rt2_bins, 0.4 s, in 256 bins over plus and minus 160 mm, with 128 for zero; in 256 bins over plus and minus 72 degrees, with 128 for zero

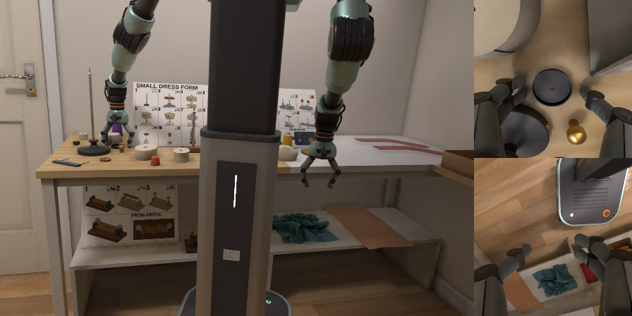R 112 -245 767, 0 0 -100, 0 100 0, 59, tips 0 -39 145, 12 38 146, -12 38 146. L 350 572 776, 0 1 -100, 8 -100 -1, 75, tips 0 46 145, 12 -45 146, -12 -45 146. Base. Camera -1034 -99 1151, 96 11 -27, 13 -99 6

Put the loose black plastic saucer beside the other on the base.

0 128 128 128 128 128 128 134 128 128 128 128 128 128 128 128 128 128 128 128 128 128 128 134 128 123 128 128 132 128 128 133 128 128 128 128
